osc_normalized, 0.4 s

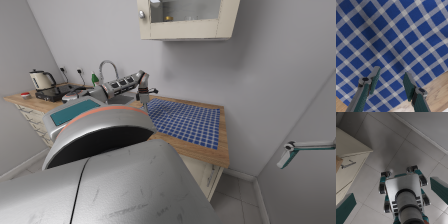R 417 44 1132, 0 0 -100, 0 -100 0, 144. L 226 774 955, 0 0 -100, -15 -99 0, 50. Camera 88 82 1391, 35 78 -51, 91 -41 0

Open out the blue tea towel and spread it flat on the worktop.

[0.000, 0.000, 0.000, 0.000, 0.000, 0.000, -1.00, -0.009, -0.004, -0.108, 0.000, 0.000, 0.000, 0.30]
